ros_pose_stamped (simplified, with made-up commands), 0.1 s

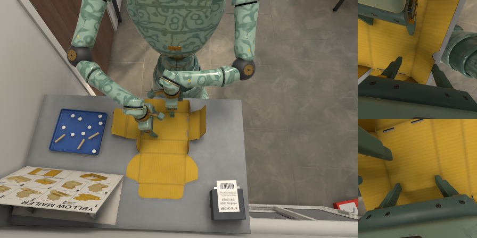R 463 -67 17, 0 31 -95, 100 2 0, 88. L 379 4 47, 5 0 -100, -100 -2 -5, 77. Base. Camera 833 68 1029, -37 -3 -93, -6 100 -1
right_pose: {position: {x: 0.4631, y: -0.0672, z: 0.0170}, orientation: {x: -0.691, y: -0.706, z: -0.111, w: 0.112}}
right_gripper: {position: 0.0881}
left_pose: {position: {x: 0.3795, y: 0.0044, z: 0.0467}, orientation: {x: -0.714, y: 0.699, z: -0.017, w: 0.017}}
left_gripper: {position: 0.0769}
base: {forward: 0.0000, left: 0.0000, turn_left: 0.000}

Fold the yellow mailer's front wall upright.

right_pose: {position: {x: 0.4593, y: -0.0672, z: 0.0016}, orientation: {x: -0.690, y: -0.707, z: -0.109, w: 0.110}}
left_pose: {position: {x: 0.3986, y: 0.0053, z: 0.0583}, orientation: {x: -0.715, y: 0.698, z: -0.020, w: 0.020}}
left_gripper: {position: 0.0758}
base: {forward: 0.0001, left: 0.0000, turn_left: 0.000}
